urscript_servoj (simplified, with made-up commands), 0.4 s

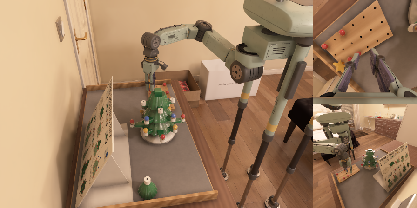R joints 77 101 -81 111 104 -94 70, 650 -149 101, 0 1 -100, 56 83 1, 30. Torso joints 598. Base. Camera 798 901 756, -13 -80 -59, -99 16 0
servoj([1.3390, 1.7680, -1.4139, 1.9451, 1.8197, -1.6391, 1.2278])
rq_move(192)
set_torso([0.598])
set_base([0.000, 0.000, 0.0000])

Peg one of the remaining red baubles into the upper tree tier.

servoj([1.3802, 1.7055, -1.4903, 1.9507, 1.7218, -1.5946, 1.2422])
set_base([0.000, 0.000, -0.0001])
